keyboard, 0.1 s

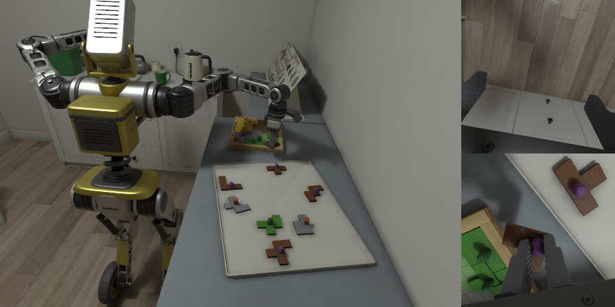R 197 559 966, 0 100 -1, -32 -1 -95, 14. L -593 449 1362, 0 100 0, -100 0 9, 110. Base. Camera 644, 2 54 84, 100 -4 0

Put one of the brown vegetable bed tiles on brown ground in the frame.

R> a5 w25 e5 x14
